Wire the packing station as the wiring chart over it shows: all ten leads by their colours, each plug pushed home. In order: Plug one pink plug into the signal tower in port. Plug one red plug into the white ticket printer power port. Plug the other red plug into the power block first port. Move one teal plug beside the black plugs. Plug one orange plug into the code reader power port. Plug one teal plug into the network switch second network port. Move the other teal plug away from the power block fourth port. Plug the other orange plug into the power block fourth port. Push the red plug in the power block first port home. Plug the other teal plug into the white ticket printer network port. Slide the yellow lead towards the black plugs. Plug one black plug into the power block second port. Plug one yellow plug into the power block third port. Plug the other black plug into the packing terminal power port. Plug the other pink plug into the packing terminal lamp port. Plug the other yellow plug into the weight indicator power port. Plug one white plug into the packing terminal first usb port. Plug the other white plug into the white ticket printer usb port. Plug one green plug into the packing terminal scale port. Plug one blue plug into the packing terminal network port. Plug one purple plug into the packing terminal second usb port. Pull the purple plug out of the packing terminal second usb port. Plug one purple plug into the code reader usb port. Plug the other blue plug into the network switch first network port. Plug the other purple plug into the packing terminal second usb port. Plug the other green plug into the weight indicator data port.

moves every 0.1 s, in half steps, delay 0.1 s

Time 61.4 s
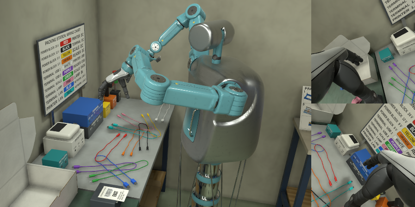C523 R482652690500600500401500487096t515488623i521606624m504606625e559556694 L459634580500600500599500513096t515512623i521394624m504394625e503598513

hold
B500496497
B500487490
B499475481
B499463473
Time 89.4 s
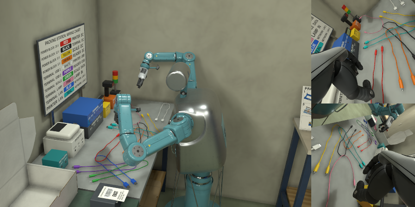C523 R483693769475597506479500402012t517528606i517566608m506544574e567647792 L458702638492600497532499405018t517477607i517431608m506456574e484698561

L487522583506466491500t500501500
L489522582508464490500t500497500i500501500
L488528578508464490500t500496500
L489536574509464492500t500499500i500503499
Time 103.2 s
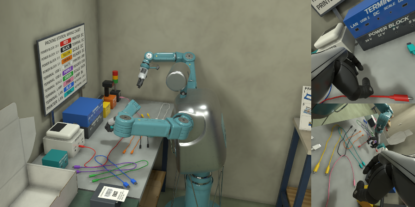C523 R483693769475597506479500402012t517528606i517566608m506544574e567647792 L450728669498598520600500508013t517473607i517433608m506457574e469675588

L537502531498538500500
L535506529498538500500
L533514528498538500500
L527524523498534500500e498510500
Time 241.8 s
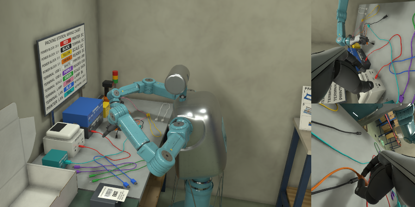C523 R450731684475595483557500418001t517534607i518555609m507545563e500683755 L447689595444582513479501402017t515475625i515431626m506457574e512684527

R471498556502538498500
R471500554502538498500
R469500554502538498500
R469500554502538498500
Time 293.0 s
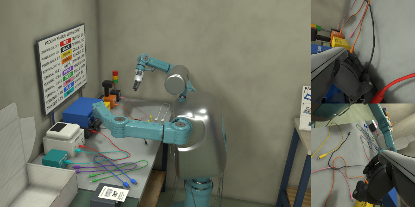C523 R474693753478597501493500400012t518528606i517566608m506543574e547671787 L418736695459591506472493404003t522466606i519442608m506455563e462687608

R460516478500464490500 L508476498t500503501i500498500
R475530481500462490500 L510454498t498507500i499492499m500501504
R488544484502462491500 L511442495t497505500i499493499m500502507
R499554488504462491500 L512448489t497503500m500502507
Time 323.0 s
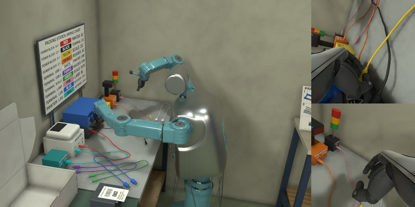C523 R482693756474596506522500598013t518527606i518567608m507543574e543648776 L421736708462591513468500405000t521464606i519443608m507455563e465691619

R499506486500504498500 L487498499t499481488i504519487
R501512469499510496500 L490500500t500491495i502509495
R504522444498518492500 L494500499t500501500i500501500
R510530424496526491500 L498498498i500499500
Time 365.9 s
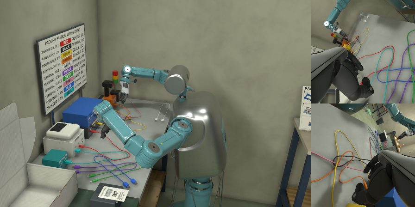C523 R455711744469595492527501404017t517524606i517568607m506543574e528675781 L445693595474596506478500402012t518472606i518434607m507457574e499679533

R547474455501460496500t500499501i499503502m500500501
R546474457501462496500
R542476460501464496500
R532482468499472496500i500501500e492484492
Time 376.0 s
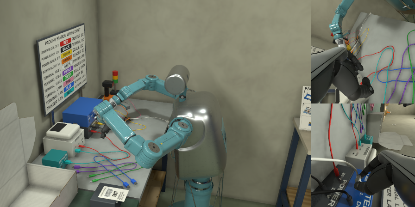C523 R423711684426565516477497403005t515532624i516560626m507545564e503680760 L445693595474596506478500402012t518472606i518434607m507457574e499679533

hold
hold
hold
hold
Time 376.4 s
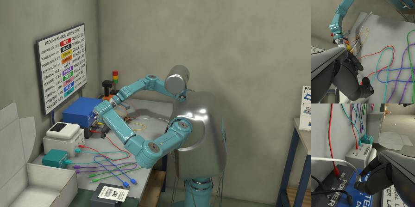C523 R423711684426565516477497403005t515532624i516560626m507545564e503680760 L445693595474596506478500402012t518472606i518434607m507457574e499679533

hold
hold
hold
hold
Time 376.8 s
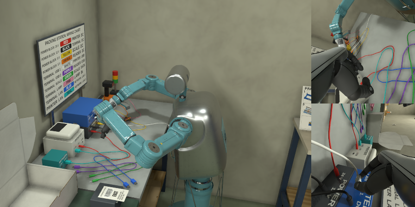C523 R423711684426565516477497403005t515532624i516560626m507545564e503680760 L445693595474596506478500402012t518472606i518434607m507457574e499679533

hold
hold
hold
hold
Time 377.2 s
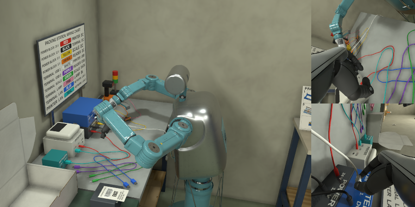C523 R423711684426565516477497403005t515532624i516560626m507545564e503680760 L445693595474596506478500402012t518472606i518434607m507457574e499679533

hold
hold
hold
hold
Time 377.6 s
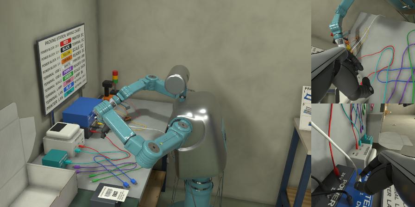C523 R423711684426565516477497403005t515532624i516560626m507545564e503680760 L445693595474596506478500402012t518472606i518434607m507457574e499679533

hold
hold
hold
hold
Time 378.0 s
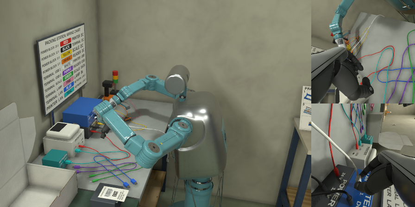C523 R423711684426565516477497403005t515532624i516560626m507545564e503680760 L445693595474596506478500402012t518472606i518434607m507457574e499679533

hold
hold
hold
hold
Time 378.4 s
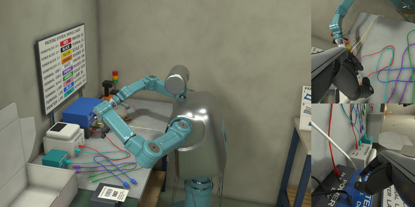C523 R423711684426565516477497403005t515532624i516560626m507545564e503680760 L445693595474596506478500402012t518472606i518434607m507457574e499679533

R495506503
R491512504
R491510504
R494502501
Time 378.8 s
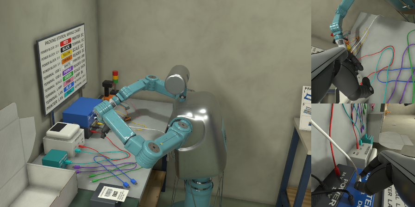C523 R422713684426565516477497403005t515532624i516560626m507545564e503681760 L445693596474596506478500402012t518472606i518434607m507457574e499679533

R494500501
R494500501
R492500502501502496500
R492498502503502493500
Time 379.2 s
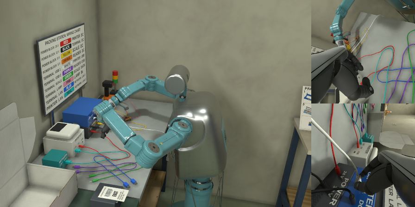C523 R421713685426565516477497403005t515532624i516560626m507545564e503681759 L445693595474596506478500402012t518472606i518434607m507457574e499679533

R492498502t501508498i501493498
R495500503502500498500t500509498i501492498
R497500503t500511497i501490497m500500499
Rt500512497i502489497
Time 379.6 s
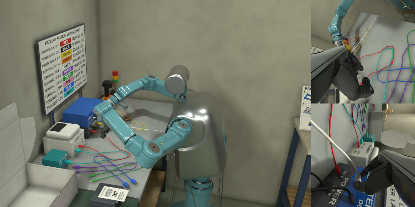C523 R420713685428567517476499403005t516533624i516560626m507545564e502679758 L445693595474596506478500402012t518472606i518434607m507457574e499679533

Rt500512496i502487496
hold
Rt500513496i502486495m500501499
R497500503500498500500t501521493i504479492m499500500
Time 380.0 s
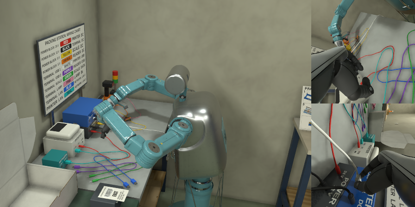C523 R420713685428567517476499403004t516533624i516560626m507544564e502679758 L445693595474596506478500402012t518472606i518434607m507457574e499679533

R494500508500490500500t503533485i507467483m500500501
R490500510500486500500t504539480i507462478
R488500509500490500500i506462477m500500499
R486500509500494502500
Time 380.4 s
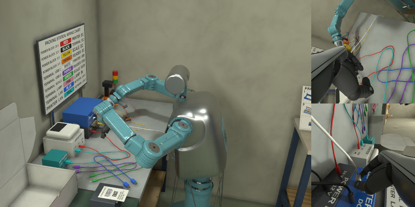C523 R420712685427568512483499401003t516534624i516559626m507545564e503679759 L445693595474596506478500402012t518472606i518434607m507457574e499679533

R485502507500494502500
R484502510500494500500
R480502511500494500500
R480504511
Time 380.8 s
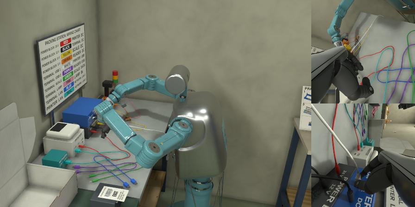C523 R419712686427568508488499401002t517534624i516559626m506545563e503680759 L446693595474596506478500402012t518472606i518434607m507457574e499679533

hold
R487502507500500502500
hold
hold
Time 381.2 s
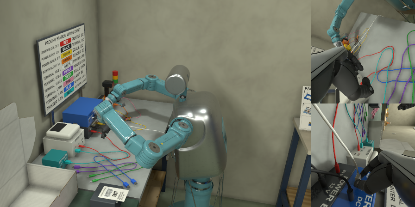C523 R418712686427568507489498401002t518535624i516559626m506545563e503680759 L446693595474596506478500402012t518472606i518434607m507457574e499679533

hold
hold
hold
R491504506t500520492i503478491
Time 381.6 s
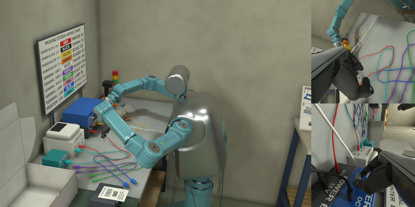C523 R418712686427568507489498401002t518535624i516559626m506545563e503680759 L446693595474596506478500402012t518472606i518434607m507457574e499679533

R494504508t499500500i500499500
R495502507t500499500i500501500
R499500504t500498500i501501500
R502490502t500498500i500500499
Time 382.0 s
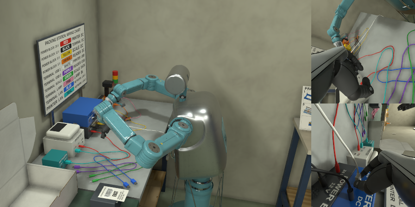C523 R418712686426567507489498401005t518533624i516563626m506545563e503680759 L445693595474596506478500402012t518472606i518434607m507457574e499679533

R506476501t500497500i500501499
R510454500t499494500i500505499m500499504
R516444497t498494500
R524462499499498496500i499503500m500499508
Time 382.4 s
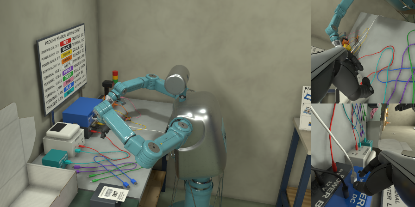C523 R419707686426567507489498401009t518530624i516564625m506544563e503678760 L445693596474596506478500402012t518472606i518434607m507457574e499679533

R533486503500498490500t498498500m500499507
R553502509498496482500m500500503
R574510510499496478500m500500502e527488529
R585518516498494474500m500500502e535492537
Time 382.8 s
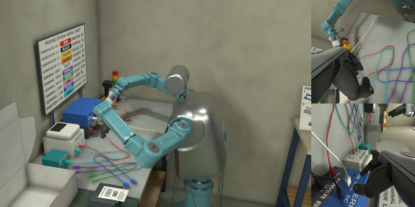C523 R427703687431572506490499400014t516526624i515568625m506543571e506675762 L445693595474596506478500402012t518472606i518434607m507457574e499679533

R590528519497494470500
R591536521499492467500m500501502
R591540523499492467500
R591542523499492469500
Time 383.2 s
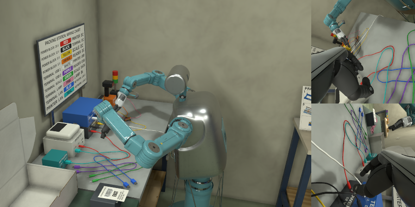C523 R446708690446584502495499400014t515526624i515568625m506543573e513675770 L445693596474596506478500402012t518472606i518434607m507457574e499679533

R591542521501494469500e533512529
R591542521501494467500e532510526
R591542521501494467500e532514524
R592540516501492469500e532516524
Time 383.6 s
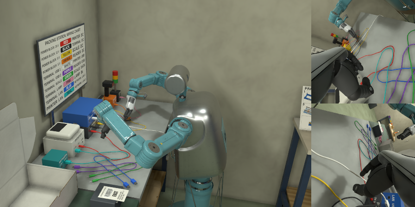C523 R466717695466594500499500400015t515526624i515568625m506544574e521678777 L445693595474596506478500402012t518472606i518434607m507457574e499679533

R593534512501492469500e529514520
R593528504501494467500e524512517
R596524499503494467500e517508511
R599520494503492469500e514504509
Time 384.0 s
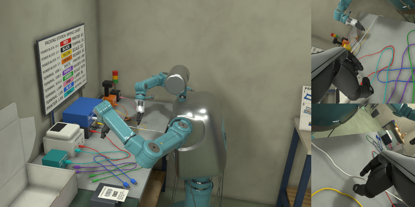C523 R487724697487599499504500400015t515526624i515568625m506544574e527681781 L445693595474596506478500402012t518472606i518434607m507457574e499679533

R596516491502492471500
R588518491502494473500
R574522494503496475500
R552522495502498483500
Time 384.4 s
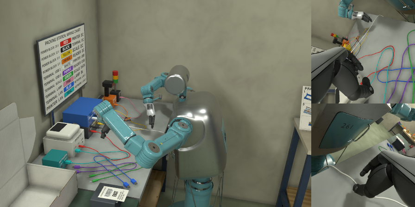C523 R508729696508600501509500400015t515526624i515568625m506544574e530682783 L445693595474596506478500402012t518472606i518434607m507457574e499679533

R530520497502498489500
hold
R502504500
hold
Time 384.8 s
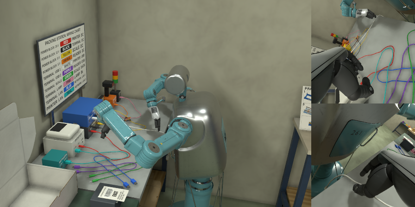C523 R516732695517599502511501401015t515526624i515568625m506544574e530684783 L445693595474596506478500402012t518472606i518434607m507457574e499679533

hold
R500514498t500501501i500497500
R500526498498498498500t500501500
R498528498t500505499i501493498m500500499
R498522500t500501500i500499500m500500501e500504500
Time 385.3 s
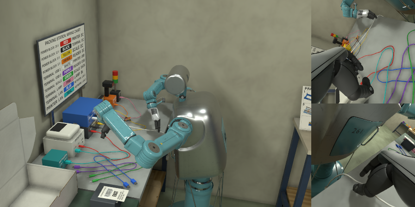C523 R516736695518598502512500401012t516527624i515565625m506544574e529687783 L445693595474596506478500402012t518472606i518434607m507457574e499679533

R500514500t500504499i500496499m499500500
R500508500t500508498i501493498m500500497
Rt500499500i500501500m500500501
Rt500502500i500499500m501500500
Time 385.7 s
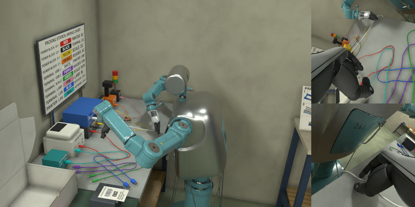C523 R515739695518598502512499401003t516533623i516559624m506544572e529687783 L445693596474596506478500402012t518472606i518434607m507457574e499679533

Rt500496502i499505502m500500502
Rt500501500i500499500
Rt500500501i500500501
R500502500t500504500i500496500
hold
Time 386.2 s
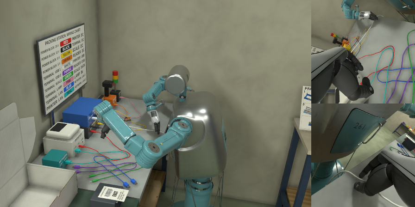C523 R515739695518598502512499401006t516531624i516561625m506543574e529687783 L445693595474596506478500402012t518472606i518434607m507457574e499679533

R500496500t499504500i500495500
R500486500t499504500i500496500
R500470500t500504500i501495500
R500460500t500504500i501495500
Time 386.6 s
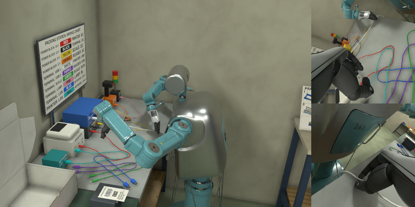C523 R515737695518598502512499401000t515535624i516557626m506543574e529687783 L445693595474596506478500402012t518472606i518434607m507457574e499679533

R500472500t500504500i500495500
R500490500t500504500
Rt500504500
Ri501496499
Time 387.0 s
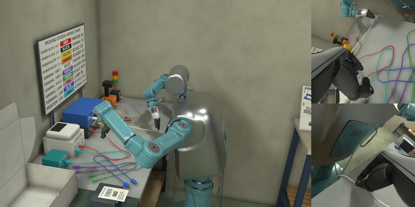C523 R515732695517598502512500401000t515539624i516552626m506543574e530684783 L445693595474596506478500402012t518472606i518434607m507457574e499679533

Rt500504498i501494498m500500499
Rt500501499i500498499
Rt500495499i499506500m499500500
Rt500491500i498511500m500500501
Ri499511500
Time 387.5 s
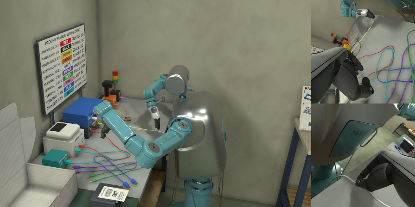C523 R515732695518598502512499401000t515538624i516554625m506543574e530684783 L445693595474596506478500402012t518472606i518434607m507457574e499679533

hold
hold
hold
hold
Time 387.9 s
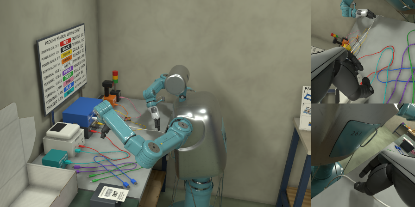C523 R515732695518598502512499401007t515531624i516563625m506544574e530684783 L445693595474596506478500402012t518472606i518434607m507457574e499679533

R500504498
R500510498
R500518498
R500522500
R500520500
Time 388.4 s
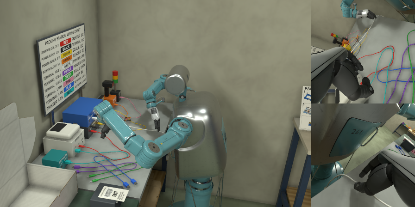C523 R515734694518598502512500401007t515531624i516563625m506544574e529685783 L445693595474596506478500402012t518472606i518434607m507457574e499679533

R500516500
hold
hold
R500500500
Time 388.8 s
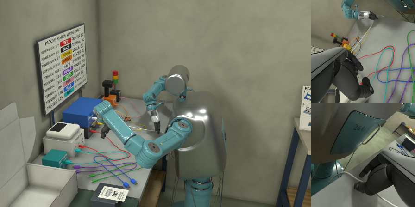C523 R515737694518598502512499401007t515531624i516563625m506544575e529687783 L445693595474596506478500402012t518472606i518434607m507457574e499679533

hold
Rt500503500i500497500
Rt500505500i500495500
Rt500505500i500495500
Rt500505500i500495500
Rt500504500i501495500
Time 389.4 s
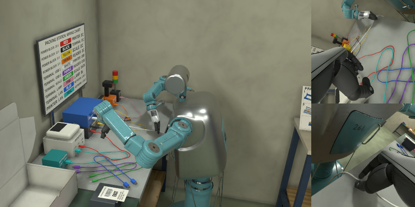C523 R515737694518598502512499401001t515535624i516558626m506544574e529687783 L445693595474596506478500402012t518472606i518434607m507457574e499679533

Rt500504500i501495500
Rt500505500i501494500
Rt500505500i501494499
Rt500507500i501494499
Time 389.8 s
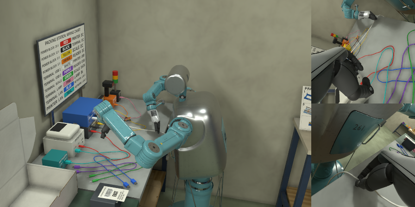C523 R515737694518598502512499401000t515538625i516554626m506544574e529687783 L445693595474596506478500402012t518472606i518434607m507457574e499679533

Rt500508499i501493498
Rt500507498
Rt501512496i502487496m500500497
Rt502517493i503483493
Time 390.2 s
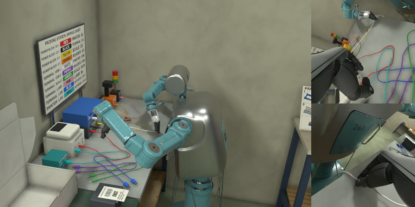C523 R515737694518598502512499401000t515539626i517553626m506544574e529687783 L445693595474596506478500402012t518472606i518434607m507457574e499679533

Rt501518493m500500497
Rm500500497
Rm500500497
Rm500500497
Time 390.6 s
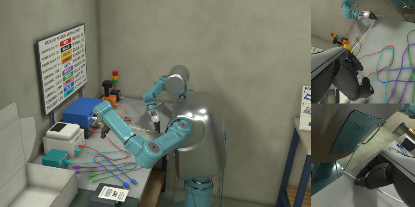C523 R515737694518598502512499401000t518540625i520553626m506544570e529687783 L445693595474596506478500402012t518472606i518434607m507457574e499679533

Rm500500497
Rm500500497
Rm500500497
Rm500500497
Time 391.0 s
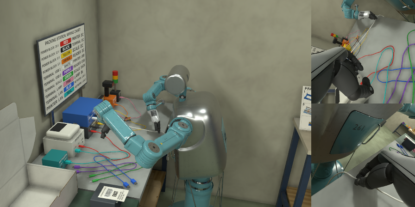C523 R515737694518598502512499401000t518540625i520553626m506544566e529687783 L445693595474596506478500402012t518472606i518434607m507457574e499679533

hold
Rm500501498
R500498500
R498490500
R494476499
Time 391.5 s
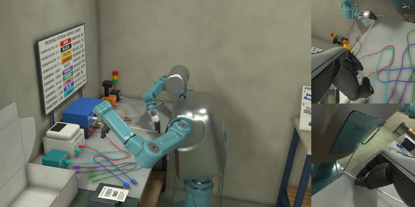C523 R515737694518598502512499401000t518540625i520553626m506545563e529687783 L445693595474596506478500402012t518472606i518434607m507457574e499679533

R483458498
R474444495e485466489
R463440492
R455440490
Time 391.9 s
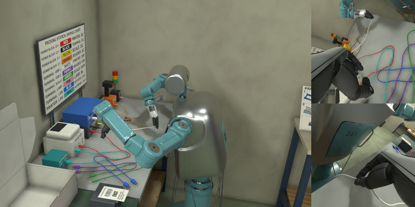C523 R510726693517598502512500401000t518540625i520553626m506545563e526681781 L445693595474596506478500402012t518472606i518434607m507457574e499679533

R448444489
R444448486
R440456481
R437462477
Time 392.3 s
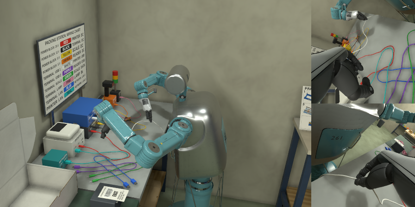C523 R500716691518598502512499401000t518540625i520553626m506545563e521678777 L445693596474596506478500402012t518472606i518434607m507457574e499679533

R435470474e456482459
R432476470e457482456
R431480468e456484450
R433480466
